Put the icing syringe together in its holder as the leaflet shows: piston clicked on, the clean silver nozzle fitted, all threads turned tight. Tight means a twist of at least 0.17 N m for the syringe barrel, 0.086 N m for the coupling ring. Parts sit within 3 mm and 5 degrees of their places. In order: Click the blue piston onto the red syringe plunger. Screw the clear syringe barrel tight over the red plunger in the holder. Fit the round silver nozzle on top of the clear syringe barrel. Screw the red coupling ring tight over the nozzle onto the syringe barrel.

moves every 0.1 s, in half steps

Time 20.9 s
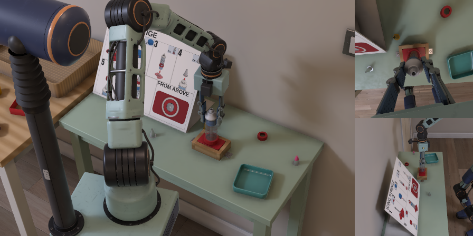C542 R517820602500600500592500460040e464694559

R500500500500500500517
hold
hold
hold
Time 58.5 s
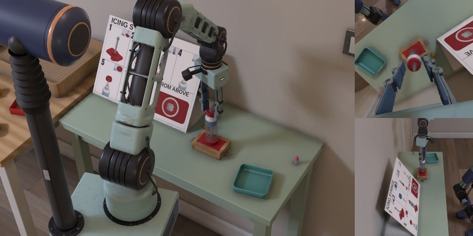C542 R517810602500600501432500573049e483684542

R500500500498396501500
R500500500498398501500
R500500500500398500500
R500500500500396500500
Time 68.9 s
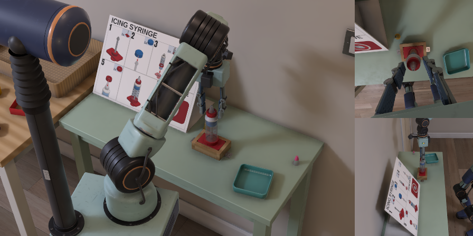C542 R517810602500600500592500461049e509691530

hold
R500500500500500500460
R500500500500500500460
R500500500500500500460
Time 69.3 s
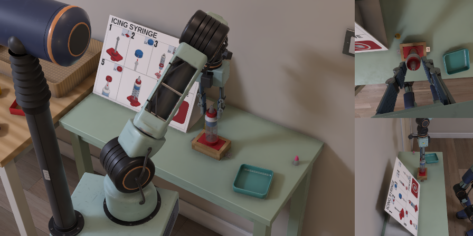C542 R517810602500600500592500461037e508691530

R500500500500500500463
hold
hold
R500500500500504500500
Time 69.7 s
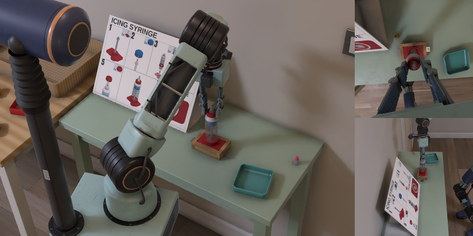C542 R517810602500600500592500461033e508691530

R500502500501538502500
R500502500501578502500
R498502501500602500500
R498504501500608500500
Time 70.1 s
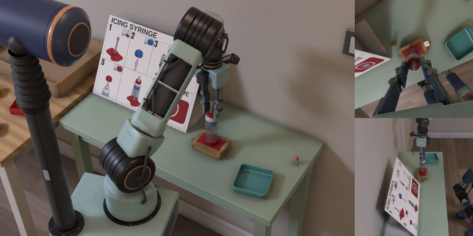C542 R517810602500600500562500421033e504689532

R500504500500606500500
R502504499502606499500
R502504499502606499500
R502504499502606499500
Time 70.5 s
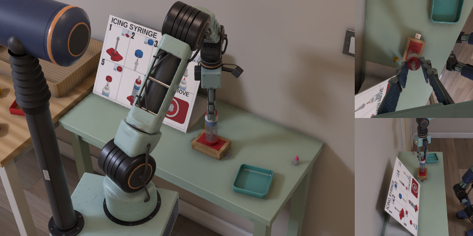C542 R517810602500600500487500401033e498687535

R502506499500608500500
R502506499500608500500
R502504499500606500500
R501504497500608500500
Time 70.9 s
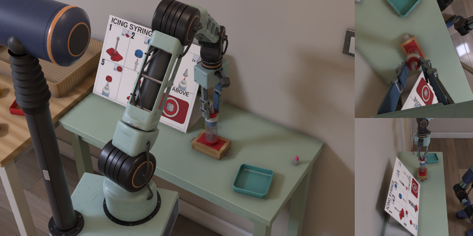C542 R517811602499600500419499441033e492686538

R501504497500608500500
R501504497500608500500
R501506497500606500500
R499506498500606500500
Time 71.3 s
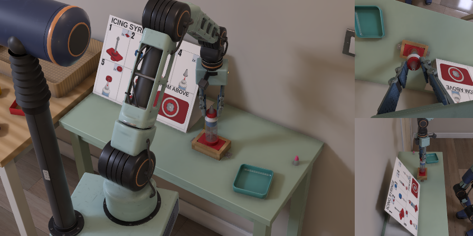C542 R517811602499600501402499519033e487685541

R499504498498606501500
R499504498498606501500
R499504498498606501500
R498504496500608500500
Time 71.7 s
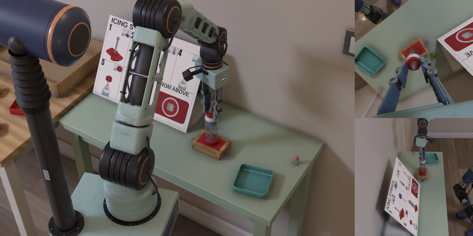C542 R517811602500600500446499584033e481685544

R498504496500608500500
R499506498498608501500
R499506498498606501500
R497506499500608500500
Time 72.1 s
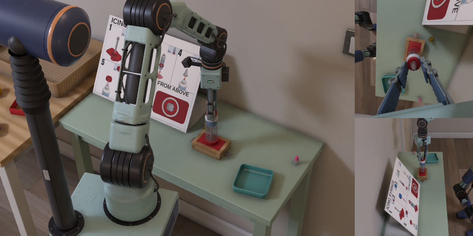C542 R517811602500600500524500597033e476686547

R497506499500606500500e482504513
R497506499501606502500
R499506498501608502500
R497506499500606500500
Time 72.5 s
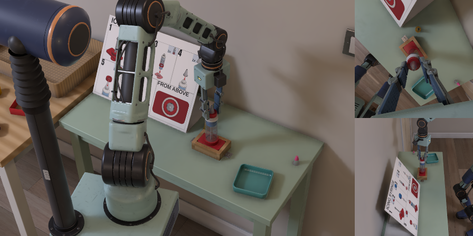C542 R517811601500600501587500550033e471687549

R497506499498606501500
R499506498499606503500
R499506498500592500500
R497506499500574500500
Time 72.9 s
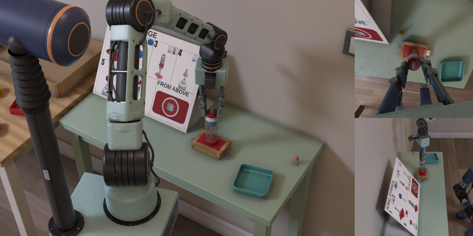C542 R517811601500600500597500476033e465689553

R500506500498556501500
R500506500499544503500
R499506498501532502500
R499506498500522500500
